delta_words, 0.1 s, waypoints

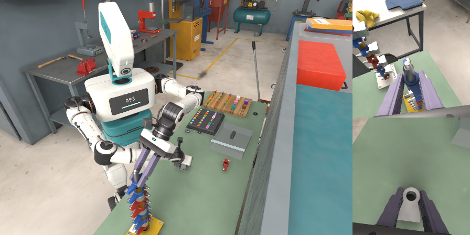R 46 897 822, 21 81 55, 93 1 -37, 35. L -134 582 453, -47 72 -51, -74 0 67, 31. Base. Camera 917, 0 58 82, 100 0 0

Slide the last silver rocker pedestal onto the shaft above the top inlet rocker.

R up 1 tipaway 0 close 35 L down 6 tipaway 0 open 26 B500500500
